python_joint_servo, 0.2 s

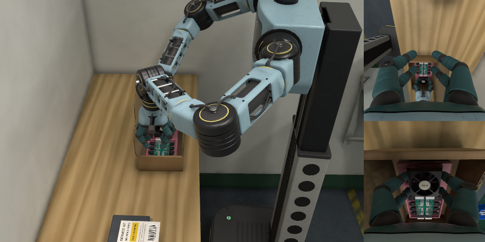R joints 67 17 -106 81 69 -64 -114, 427 -39 44, 0 0 -100, -99 -11 0, 55, tips 19 -35 131, 19 36 131, -19 36 131, -19 -35 131. L joints 80 64 -92 121 81 -83 -116, 401 233 228, 0 0 -100, 99 11 0, 28, tips 19 22 131, 19 -22 131, -19 -22 131, -19 22 131. Torso joints 829. Base. Camera 207 1138 1045, 10 -77 -63, -99 -12 0
right.servo_j([1.166, 0.298, -1.858, 1.415, 1.213, -1.125, -1.993])
right.gripper.move(0.055)
right.move_thumb(0.019, -0.035, 0.131)
right.move_index(0.019, 0.036, 0.131)
right.move_middle(-0.019, 0.036, 0.131)
right.move_ring(-0.019, -0.035, 0.131)
left.servo_j([1.398, 1.125, -1.605, 2.114, 1.407, -1.443, -2.029])
left.gripper.move(0.028)
left.move_thumb(0.019, 0.022, 0.131)
left.move_index(0.019, -0.022, 0.131)
left.move_middle(-0.019, -0.022, 0.131)
left.move_ring(-0.019, 0.022, 0.131)
torso.move(0.829)
base.move(0.000, 0.000, 0.000)

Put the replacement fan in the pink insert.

right.servo_j([1.166, 0.297, -1.859, 1.413, 1.213, -1.125, -1.994])
right.gripper.move(0.057)
right.move_thumb(0.019, -0.037, 0.131)
right.move_index(0.019, 0.038, 0.131)
right.move_middle(-0.019, 0.038, 0.131)
right.move_ring(-0.019, -0.037, 0.131)
left.servo_j([1.412, 1.086, -1.560, 2.033, 1.484, -1.418, -2.086])
